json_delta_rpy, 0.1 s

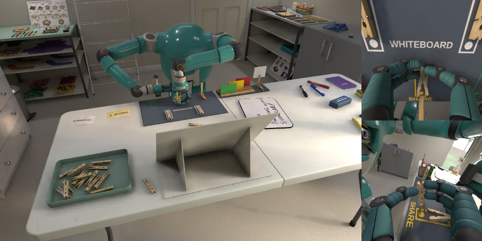R 406 -22 814, -33 94 -1, 88 31 36, 8, tips 0 -14 129, 12 11 131, -12 11 130. L 506 8 752, 1 -1 -100, 30 -95 1, 3, tips 0 11 129, 12 -8 130, -12 -9 130. Base. Camera 1675 150 1451, -82 -10 -57, -10 99 -3

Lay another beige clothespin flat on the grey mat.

{"right": {"position": {"x": 0.1, "y": -0.1, "z": -1.9}, "grip": 0.00}, "left": {"position": {"x": 0.3, "y": 1.2, "z": -1.6}, "rotation": {"roll": 0.0, "pitch": 0.0, "yaw": -0.7}, "grip": 0.00}}
